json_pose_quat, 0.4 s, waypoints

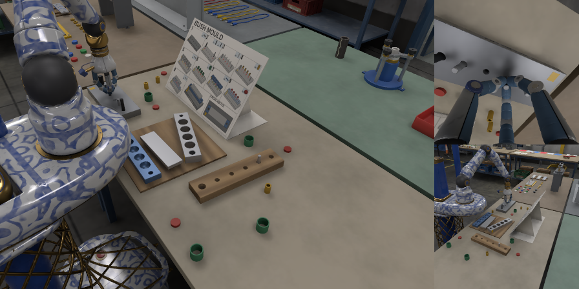R 359 324 48, 2 0 -100, 32 95 0, 3, tips 0 -9 145, 7 4 145, -10 6 145. Base. Camera -172 -701 707, 58 50 -64, 68 -73 3
{"arm": {"position": [0.359, 0.324, 0.048], "rotation": [0.009, 0.162, 0.987, 0.001], "gripper": 0.003, "thumb": [0.000, -0.009, 0.145], "index": [0.007, 0.004, 0.145], "middle": [-0.010, 0.006, 0.145]}, "base": [0.000, 0.000, 0.000]}

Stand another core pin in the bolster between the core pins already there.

{"arm": {"position": [0.360, 0.324, 0.049], "rotation": [0.008, 0.161, 0.987, 0.000], "gripper": 0.000, "thumb": [0.000, -0.010, 0.145], "middle": [-0.012, 0.006, 0.145]}}
